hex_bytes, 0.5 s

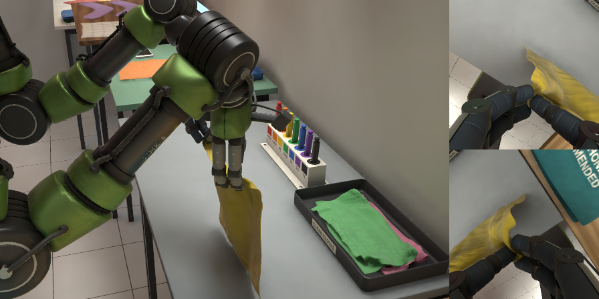R 10 401 669, 0 100 0, -24 0 -97, 0, tips 0 -17 143, 12 -4 145, -12 -5 144. L -41 401 845, 0 100 0, 72 0 -69, 0, tips 0 15 144, 12 2 145, -12 1 145. Base. Camera 634, 0 46 89, 100 0 0

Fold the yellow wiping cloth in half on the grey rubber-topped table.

8077FA7DE800800800FFF80080080080080080080080080080E8047E7800800800FFF800800800800800800800800800800800800
